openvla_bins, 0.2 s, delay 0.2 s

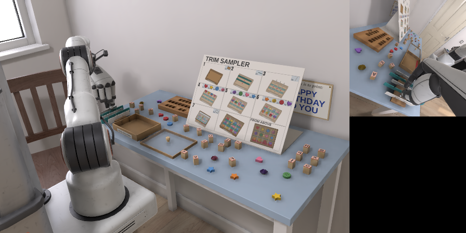R -301 -54 1475, 8 90 42, 65 27 -71, 0, tips 21 52 177, 23 81 179, 9 62 105, -14 57 93, -30 55 85. Base. Camera 623, -8 -90 -43

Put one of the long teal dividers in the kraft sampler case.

128 134 131 128 128 128 1 128 128 128 128 128 128 128 128 128 128 128 128 128 128 128 128 128 128
